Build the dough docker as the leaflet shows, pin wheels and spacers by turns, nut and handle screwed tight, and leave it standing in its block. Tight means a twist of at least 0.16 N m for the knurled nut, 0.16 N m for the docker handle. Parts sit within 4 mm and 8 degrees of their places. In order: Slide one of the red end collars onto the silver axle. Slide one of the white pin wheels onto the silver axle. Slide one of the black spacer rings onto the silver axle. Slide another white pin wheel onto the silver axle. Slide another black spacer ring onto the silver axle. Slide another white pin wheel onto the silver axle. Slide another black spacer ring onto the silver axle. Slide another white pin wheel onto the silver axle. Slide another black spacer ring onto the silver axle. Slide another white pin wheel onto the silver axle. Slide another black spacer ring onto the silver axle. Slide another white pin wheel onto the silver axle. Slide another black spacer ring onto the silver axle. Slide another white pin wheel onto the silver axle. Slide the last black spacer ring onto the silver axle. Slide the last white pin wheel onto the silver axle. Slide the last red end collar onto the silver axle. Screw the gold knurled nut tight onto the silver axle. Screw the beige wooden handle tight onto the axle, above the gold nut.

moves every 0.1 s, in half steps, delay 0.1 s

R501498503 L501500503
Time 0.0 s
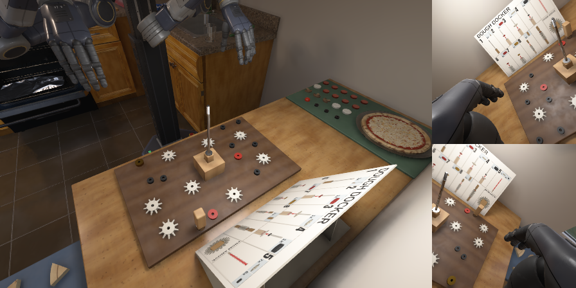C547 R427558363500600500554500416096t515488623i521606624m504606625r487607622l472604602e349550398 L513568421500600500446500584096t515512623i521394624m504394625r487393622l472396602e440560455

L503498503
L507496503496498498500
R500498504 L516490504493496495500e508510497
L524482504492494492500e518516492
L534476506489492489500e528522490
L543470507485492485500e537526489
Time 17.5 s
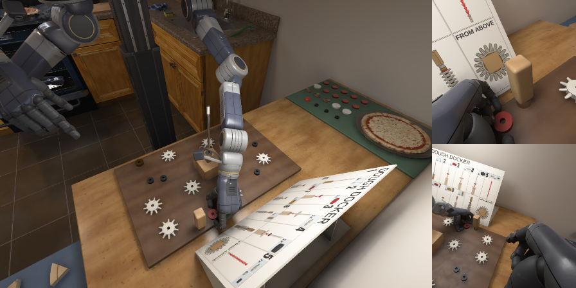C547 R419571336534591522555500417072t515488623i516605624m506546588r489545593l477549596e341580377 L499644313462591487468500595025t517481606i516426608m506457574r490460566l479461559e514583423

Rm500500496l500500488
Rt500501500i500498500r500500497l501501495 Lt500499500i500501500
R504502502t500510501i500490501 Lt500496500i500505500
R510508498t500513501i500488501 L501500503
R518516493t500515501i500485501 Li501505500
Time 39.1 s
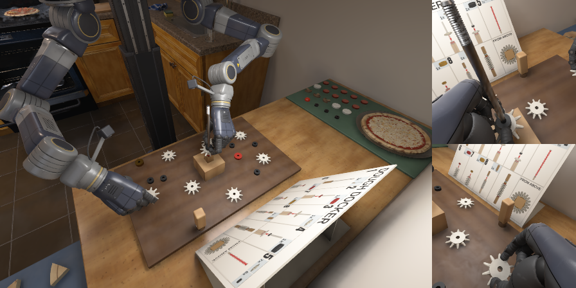C547 R454624319523591534583500444016t515524624i515567625m507543564r490541557l478540552e361587366 L495617356463591483457500590008t518470607i518438608m506456568r490458559l478460554e548567454

R527450523499502502500 Lt500504501i500497499
R535436530499502502500m500501499r500501499l500501499e506468475 L506496507t500505501i500496499
R540428534e508462471 L513494510t499505500i499493500m500500503r500501503l500500502
R542424535497502501500 L529494514t499503499m500500505r500501505l500501504
R541424532497504501500 L544494519m500500505
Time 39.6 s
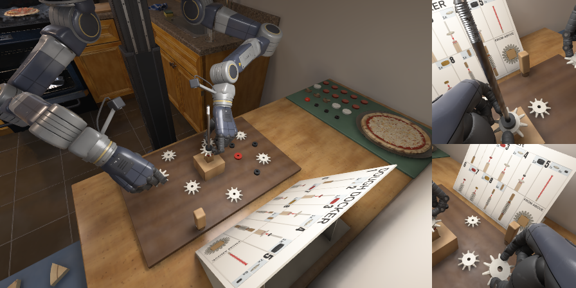C547 R463608326523592532582500443016t515524624i515567625m507545562r490542556l478542551e362581361 L497617357464591483457500590018t517477607i517431607m506457569r490459561l478460555e548567455

R542424535500504500500 L561500515m500500504r500501503l501501503e514486539
R542424535500504500500 L572512509r500500502e512484533
R541426532 L581524500e508488523
R541426532500502500500 L585534488r500500501
R541426532500502500500 L586542482
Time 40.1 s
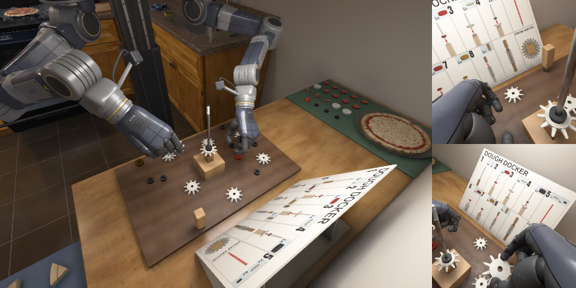C547 R474588335523592531580500440017t515524624i515567625m507545562r490542556l478542551e369570353 L516620359463591483457500590019t517477606i517429608m506457574r490459565l479461559e552563465

R540428534499502502500e539446475 L582546481
R539436536499502502500 L572546485
R538446538498502499500 L557548489
R533462536 L536546491
R526476531 L519542495
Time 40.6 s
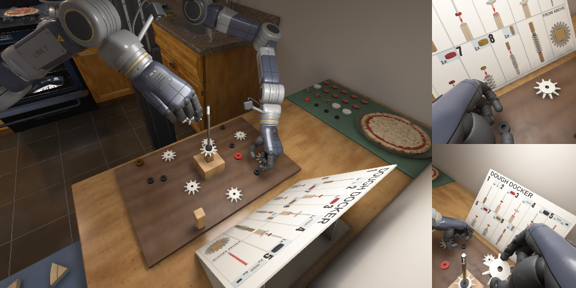C547 R486570344523593529579500438017t515524624i515567625m507545562r490542556l478542551e380556347 L536634354463591483457499590019t517477606i517429608m506457574r490460566l479461559e550568464

R516488524 L506532501
R508496517 L499518502
R503498508 L497508501
Le501496494
hold
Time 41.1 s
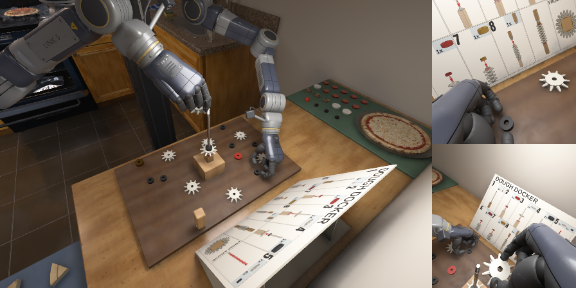C547 R489568348523593529579500438017t515524624i515567625m507545562r490542556l478542551e385554346 L538640353463591482457500590019t517477606i517429608m506457574r490460566l479461559e548574463

hold
R499500502500502500500
hold
hold
R497498503 L497496501
hold
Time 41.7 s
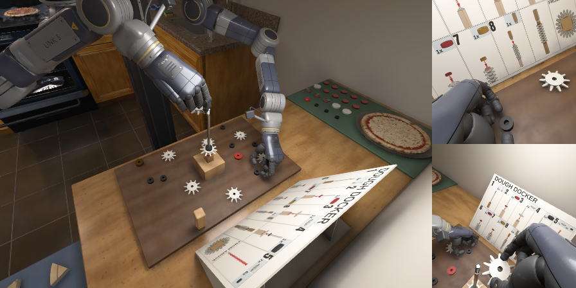C547 R490568348524593529578500437017t515524624i515567625m507545562r490542556l478542551e385554346 L538640353463591482457500590019t517477606i517429608m506457574r490460566l479461559e548573462

hold
hold
R503500508e503490499 L497502501
R509500515e512488498 L498504499
R514500523t502513497r499501500 L496506498
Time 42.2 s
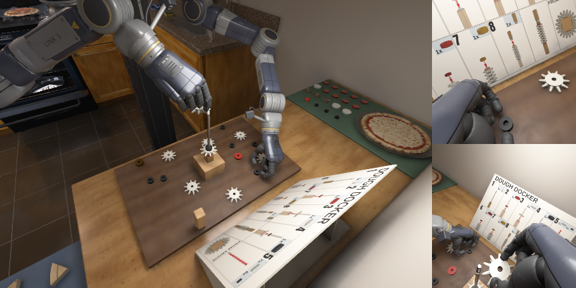C547 R490569349523593529578500437017t515524624i515567625m507545562r490542556l478542551e384553346 L537640353463591483457500590019t517477606i517429608m506457574r490460566l479461559e548573462

R517500527 L496506498
R517500527 L496508498
R514502523 L498506499
R507506514 L497504501
R501508507 L497504501
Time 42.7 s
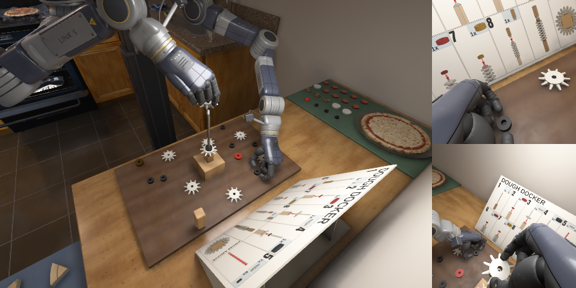C547 R495569355524593529578500437016t516524624i515567625m507545562r489543556l478542551e389552345 L537643353463591483457500590019t517477606i517429608m506457574r490460566l479461559e547574461

R497508503 L497506501
R497508501 L497504501
R497506501 L497504501
R499504502
hold
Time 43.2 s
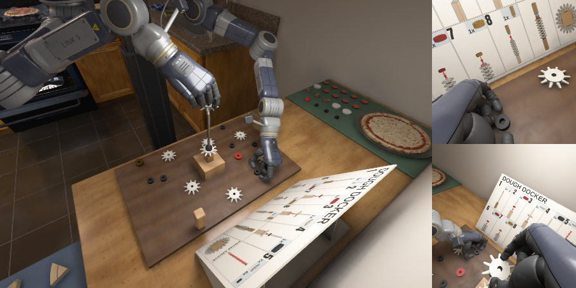C547 R495572356524593529578500437016t516524624i515567625m507545562r489543556l478542551e389554345 L537644352463591482457500590019t517477606i517429608m506457574r490460566l479461559e547575461

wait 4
R496500500
hold
hold
R498498504
hold
Lt501496500i501504500
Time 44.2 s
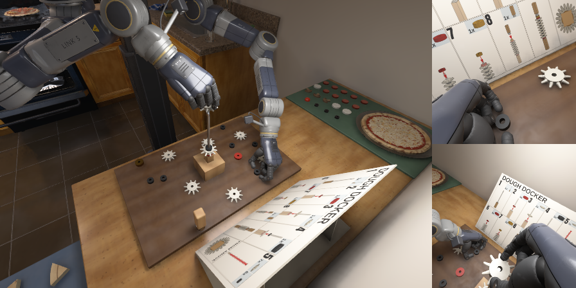C547 R494572356524593529578500437016t516525624i515567625m507545562r489543556l478542551e389554346 L537644352463591482457500590019t517477606i517429608m506457574r490460566l479461559e547575461

R497502501 L499500502t501495500i501505500
R497508501 Li501505500
R499522502 Lt500497500i500505500
R499534502 Li500505500
R497548501e490524504 Lt500498500i500505500
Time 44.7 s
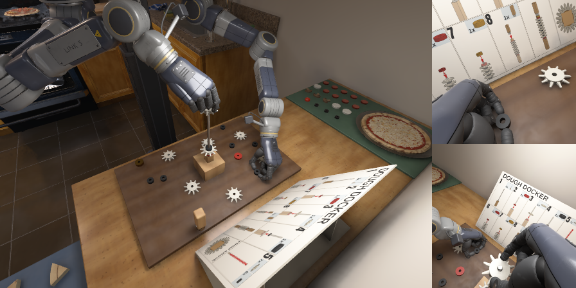C547 R494574356524593529578500437016t516525624i515567625m507545562r489543556l478542551e388556346 L537644352463591482457500590012t518473606i518435608m506457574r490460566l479461559e547575461

R497558501 Lt500497500i501505500
R497562501 Li500503500
R499562502 Lt500499499i501502499
R499564502e492534509 L497494503t500496498i501504497m500500497r500500498l500500498
R499564502t500512497e492530509 L497488503t500496498i501505497r500500497
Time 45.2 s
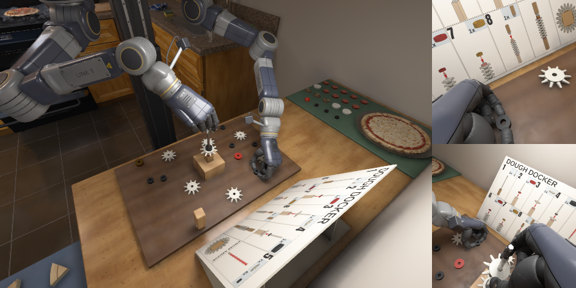C547 R495592356524593529578500438016t516525624i515567625m507545562r489543556l478542551e386565348 L537644352463591483457500590008t518471607i518439608m506457574r490460566l479461559e547575461

R497560501 L499474502t500498499i500503498m500500497l501500497
R497556501 L497460501t500500499i500503498m500500497r500500497
R497546501 L497452501m500500497r500500497l501499498
R497534501 L497452501m500500497l500499498e511470500
R499520502 L499462502i500502499m500499498r500499498
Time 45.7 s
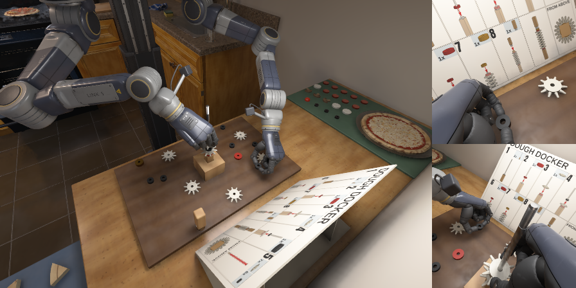C547 R494607356524593529578500438016t515525624i515567625m507545562r489543556l478542551e384573351 L537635352464591482457500590008t518471606i518439607m506457569r490460561l479460555e549571462

R499512502 L499476502
L497486501
hold
hold
hold
Rt500506499i501494499 L494490504
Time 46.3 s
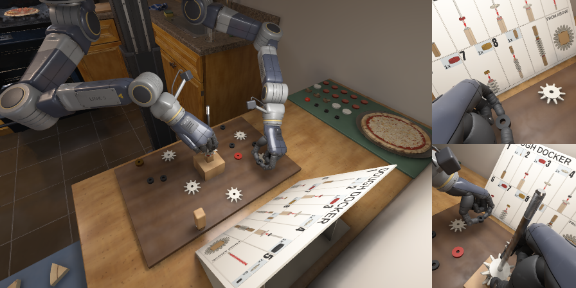C547 R494610356524593529578500437016t515525624i515567625m507545562r489543556l478542551e383575352 L537631352463591482457500590009t518471606i518439607m506456567r490459560l479460554e550567462

R497500501t500499500i500499500 L487478505
Rt500498500i500501500 L480464507
Rt500497500i500503500 L472450510
R497496501t500497500i500504500 L464436513e510462507
R496490498t500493500i500509500m500499503r500499502l500499501 L461426514e511452505
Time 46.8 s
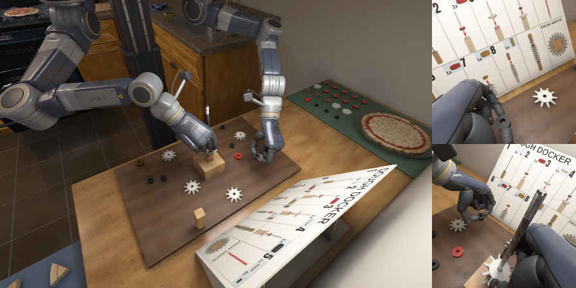C547 R494610356524593529578500437019t515522624i515568626m507545562r489543556l478542551e383575352 L534625353463591482457500590009t518471606i518439607m506456567r490459560l479460554e551564464

R489484491m500499506r501497504l501497503 L460424513t499498500i500503499m500500499r500499499e508454501
R482482481r500499505l501499504 L458424512t499498499r500499498l500499499e507458505
R474488469500502500500m499500506r500499503l501499506 L457424514t500497499i501504498m500500498l500499498e504456500
R469500461500504500500m499500506r500501504e472496503 L459424515i501505497m500500497r500499498
R468518458501510498500m500500505l500499504e469506511 L459424515t500497498i501506497r500499498l500499498
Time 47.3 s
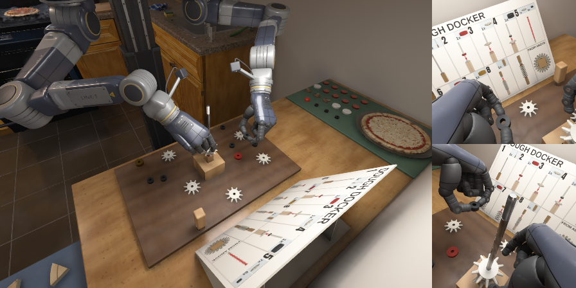C547 R492607352524593529578500437030t515516624i515578626m507544568r490541560l478540554e380574351 L523605357464591482456500590008t518470606i518439608m506456566r490458559l478459554e554550466

R470538459501516498500m500500503r500500503 L460424513t499497498
R474560463503522499500 L458426512m500499499
R480570465503526499500m500500501r500500502l501500501 L458428512i501507497r500500499
R485574474501524498500r500500501e491542527 L457438508
R489570480501520498500r500499501e494538524 L458450502
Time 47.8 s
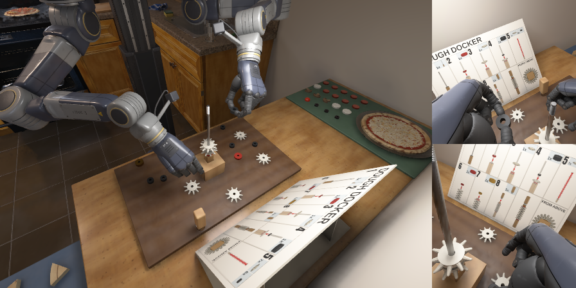C547 R484619340529592526566500425031t515515624i515578626m506544574r490541564l478539559e373581357 L511582361464591482456500590008t518470606i518438608m506455563r490457557l478458551e553539465

R492558488501512498500r500499501e500532520 L460464496t499498498i501506497
R495546496500506500500e502524516 L466480492t499500499i501504498
R498532499e502514510 L473490491t499501499m500501502r500500501l501501501
R499520502e502508505 L483496495r500501502
Re502504501 Lm500501503l501501502
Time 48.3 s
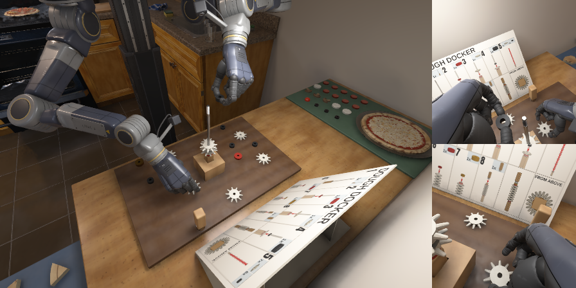C547 R482634336533591524558500418031t515515624i515578625m506544574r490540566l479539559e372589362 L501574359464591482457500590009t518470606i518439608m506455563r490457556l478458551e551533459

Li500502499r500500502
hold
L499498502
L497498501
R497502501498502499500 L490500498t500498500i500503499m500500501
R496506500498504499500 L483500495
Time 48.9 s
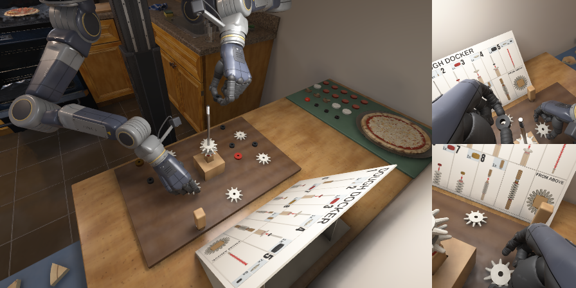C547 R482635336533591524558500418031t515515624i515578625m506544574r490540566l479539559e372589362 L500573359463591482457500590009t517471606i518439607m506456566r490458559l479459553e551532458

R495508502500504500500 L475500492e490490476
R495508502500504500500 L472502488
R495508502 L480504491
R497508501500502500500 L490508498
R499508502 L496508500
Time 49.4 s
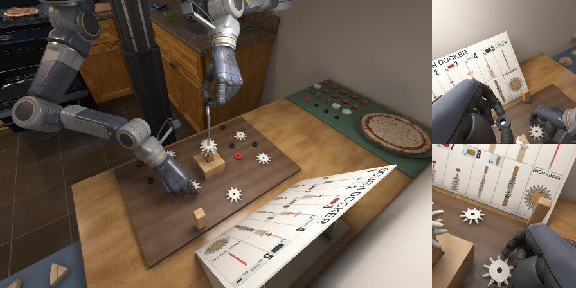C547 R481638336534591522555500417031t515515624i515578625m506544574r490540566l479539559e372591364 L495574356464591483457500590008t518470607i518439608m506456567r490458559l479459553e549531453

R501508503 L499508502
R499506502 L501508503
L498506504
R499500502
hold
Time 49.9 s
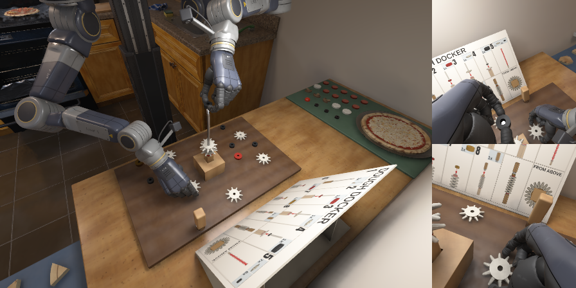C547 R481640336534591522555500416031t515515624i515578625m506544574r490540566l479539559e372592365 L494577356463591482457500590008t518470607i518439608m506456567r490458559l479459553e549533452

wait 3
R501500503
hold
Rt500501500
hold
hold
R499502502t500505500i500494500 L499502502
L499506502
L499514502
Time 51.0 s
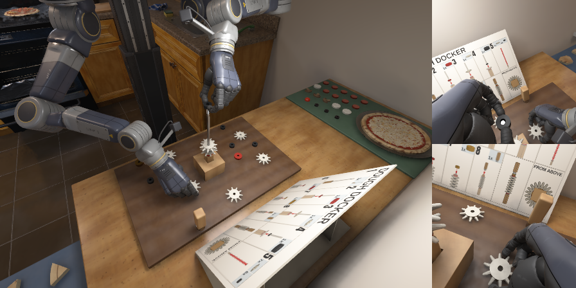C547 R481640336534591522555500416029t515515624i515576626m506544574r490540566l479539559e372592365 L494577356463591482457500590008t518470607i518439608m506456567r490458559l479459553e549533452

Rt500505500i500494500 L499526502
R501500503t500505500i500494500 L499538502
Ri500494500 L499544502e503518499
R499500502t500505500i500493500 L499548502e503518499
Rt500505500i501492500 L499550502
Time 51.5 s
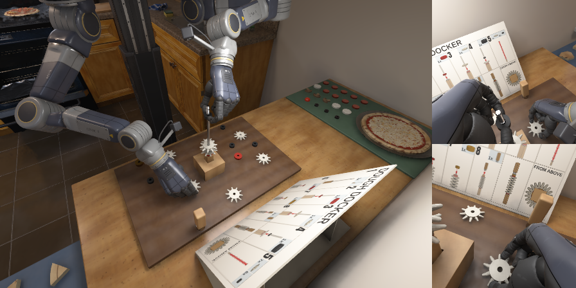C547 R481640336534591522555500416023t515519625i515570626m506544574r490540566l479539559e372592365 L494587356463591483457500590008t518470607i518439608m506456567r490458559l479459553e550537452

Rt500505500i501491500 L499552502
R498500504t500506500i501490499 L498552504
R498496504t500507500i501488499 L498552504e500532496
R498488504t500508499i501487498 L499552502e499526497
R499474502t500507498i501490497 L499548502
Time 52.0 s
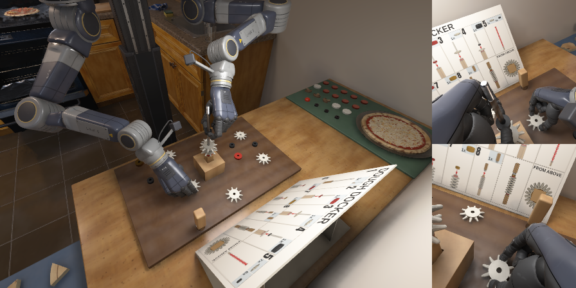C547 R481639336534592522555500416018t515521626i515565627m506544574r490540566l479539559e372592365 L494602356463591483457500590008t518470607i518439608m506456567r490458559l479459553e550545451

R500462500t501512497i502488496m500500498r500500498l500500499 L499544502
R501454503t501518496i502485495m500500497r500500497l500500497e500480480 L499534502
R501452503 L499524502
R499462502t501516497m500500497r500500497l501500497 L499514502
R499472502m500500497r500500497l501501498 L499506502
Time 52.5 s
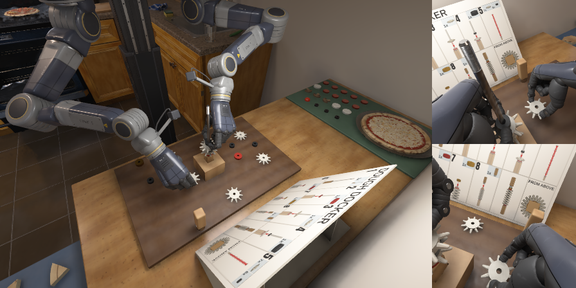C547 R481628336534592522555500416018t515521625i515564626m506544572r490540563l479539557e371588362 L494612356463591483457500590008t518470607i518439608m506456567r490458559l479459553e549553451

Rt501514497i502487496m500500497l501501498
R499496502t501510498i502490497m500500497r500500497l500500498
Rm500500497l500500498
Rm500500497r500501498
R499498502t501512498l500501499 L499500502t500499499i500503499
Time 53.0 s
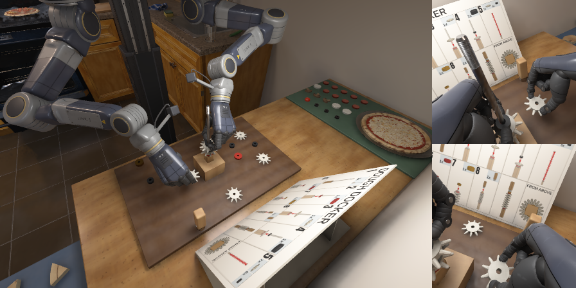C547 R481626336534591522555500416018t515521625i515564626m507544567r490540559l479540554e371587361 L494612356463591482457500590008t518470607i518439608m506456567r490458559l479459553e549553451

R499492502t501511498i501491498r499502500 Li500501500
R498482504 Lt500501500i500499500
R499470508m500500501l500500501 L499500502t500503500i500498500
R498458510r500500501 L500500504t500504500i500497499
R499446513e503472482 L504498506t499505500i499496499
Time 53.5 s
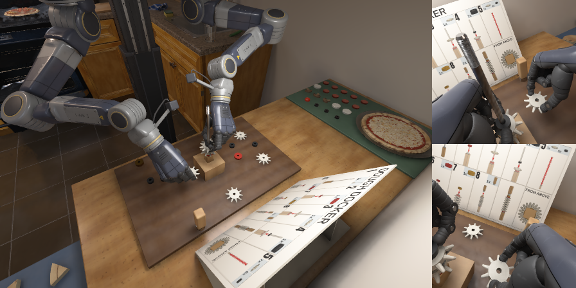C547 R481621337534591522555500416018t515521625i515565627m507544566r490542559l478541553e371586360 L494612356463591482457500590011t518472606i518437608m506456567r490458559l479459553e549553451

R499440513499500502500e506466476 L511496509t499505500i499492500m500500503r500501503l500501502
R499438513e507468479 L525494517m500501505r500502503l500501504e510486522
R500438515e508470482 L537492526m500500505r500502504e513482536
R500436515e510468482 L539498541i500499500m500500504r500501503l500501504e516488550
R501438513499498502500e510468482 L537506555l500500502e515496563
